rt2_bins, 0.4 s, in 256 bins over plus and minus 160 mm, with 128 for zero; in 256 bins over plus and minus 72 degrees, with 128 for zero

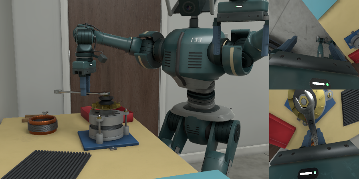R 454 -231 182, 1 0 -100, 93 38 1, 20. L 455 352 356, 0 0 -100, 0 -100 0, 110. Base. Camera 1206 612 381, -77 -61 -17, -62 78 1

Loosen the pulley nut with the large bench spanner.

0 135 118 129 128 128 127 255 128 128 128 128 128 128 0 128 128 128
